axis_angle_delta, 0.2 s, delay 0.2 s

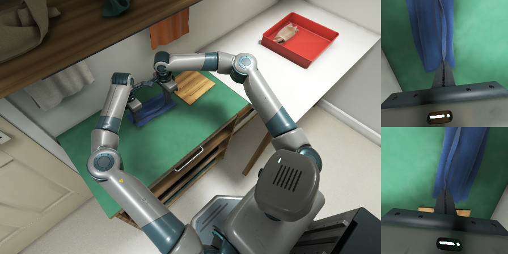R 725 -124 27, 0 0 -100, 100 0 0, 3. L 738 63 31, 0 0 -100, -100 0 0, 3. Base. Camera 131 260 903, 38 -35 -85, -67 -74 0

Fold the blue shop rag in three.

right position: 0.8 0.0 -0.5; rotation: -0.82 -0.56 -0.07 0.1; gripper: 0.0
left position: 0.9 0.0 -0.7; gripper: 0.6
base: 0.0 0.0 0.0
